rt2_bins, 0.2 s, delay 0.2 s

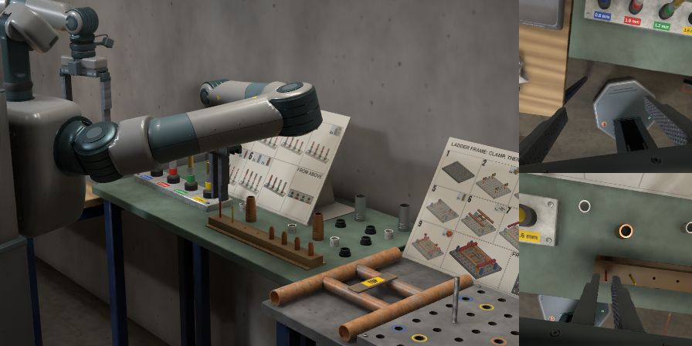R 413 -300 85, 0 0 -100, -30 -95 0, 20. L 384 119 241, 0 0 -100, 0 -100 0, 128. Base. Camera -1234 -1517 757, 80 53 -29, 55 -83 -1

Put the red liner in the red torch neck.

0 128 128 128 128 128 128 215 128 128 128 128 128 128 0 128 128 128
